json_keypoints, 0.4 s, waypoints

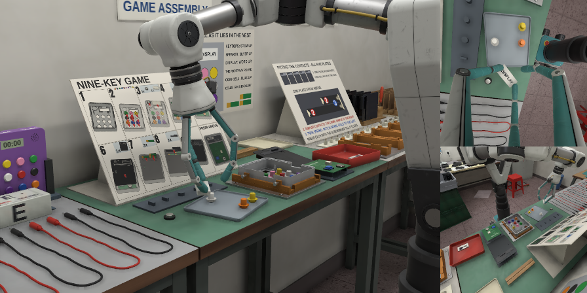R 405 175 862, -11 -20 -97, -96 27 5, 49, tips 0 -33 199, 22 13 198, -27 20 199. Camera -253 887 1151, 65 -73 -22, -75 -67 1
{"arm": {"points": [418.0, 198.9, 979.1, 438.2, 165.9, 860.5, 372.0, 184.6, 863.9], "thumb": [0.0, -33.4, 199.0], "index": [22.3, 12.7, 197.7], "middle": [-27.0, 19.7, 199.2]}}

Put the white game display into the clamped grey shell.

{"arm": {"points": [432.9, 130.2, 991.9, 455.2, 117.8, 871.6, 403.9, 100.6, 876.1], "thumb": [0.0, -28.0, 198.1], "index": [22.0, 12.5, 197.6], "middle": [-21.8, 11.8, 197.6]}}
